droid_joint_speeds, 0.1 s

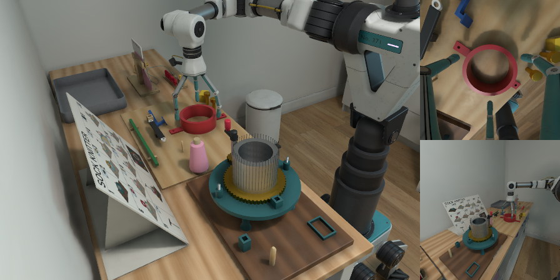R joints 117 91 -110 113 -90 90 22, 400 -427 67, 0 0 -100, -100 0 0, 150, tips 0 -81 199, 71 41 199, -70 41 199. Torso joints 255. Base. Camera 863 452 648, -41 -70 -58, -85 53 -5

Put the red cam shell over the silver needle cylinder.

[-0.12, 0.00, -0.06, -0.02, -0.07, -0.17, -0.01, 0.14, 0.000, 0.000, 0.000, 0.000, 0.000, 0.000, 0.000, 0.000, 0.000, 0.000, 0.000, 0.000, 0.00]
